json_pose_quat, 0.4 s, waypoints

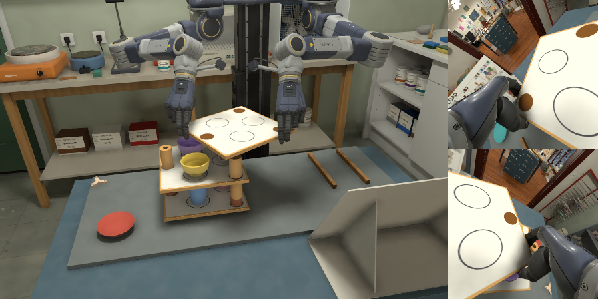R 445 -327 215, 0 -1 -100, 94 -34 0, 46, tips 4 16 123, 21 84 126, 6 71 124, -10 43 56, -22 42 51. L 534 -67 214, 0 2 -100, -96 29 1, 46, tips 4 -16 123, 21 -82 125, 6 -71 124, -10 -43 56, -22 -41 51. Base. Camera 1369 -364 649, -87 13 -48, 17 98 -3
{"right": {"position": [0.445, -0.327, 0.215], "rotation": [0.003, 0.819, 0.574, -0.005], "gripper": 0.046, "thumb": [0.004, 0.016, 0.123], "index": [0.021, 0.084, 0.126], "middle": [0.006, 0.071, 0.124], "ring": [-0.010, 0.043, 0.056], "little": [-0.022, 0.042, 0.051]}, "left": {"position": [0.534, -0.067, 0.214], "rotation": [0.004, -0.595, 0.803, 0.009], "gripper": 0.046, "thumb": [0.004, -0.016, 0.123], "index": [0.021, -0.082, 0.125], "middle": [0.006, -0.071, 0.124], "ring": [-0.010, -0.043, 0.056], "little": [-0.022, -0.041, 0.051]}, "base": [0.000, 0.000, 0.000]}

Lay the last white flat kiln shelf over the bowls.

{"right": {"position": [0.418, -0.363, 0.218], "rotation": [-0.001, 0.882, 0.470, 0.000], "gripper": 0.031, "thumb": [0.016, 0.031, 0.122], "index": [0.023, 0.071, 0.125], "middle": [0.006, 0.070, 0.124], "little": [-0.021, 0.041, 0.052]}, "left": {"position": [0.559, -0.154, 0.219], "rotation": [0.000, -0.475, 0.880, -0.002], "gripper": 0.031, "thumb": [0.016, -0.027, 0.123], "index": [0.023, -0.073, 0.125], "middle": [0.006, -0.072, 0.124], "ring": [-0.010, -0.042, 0.056], "little": [-0.021, -0.041, 0.052]}}
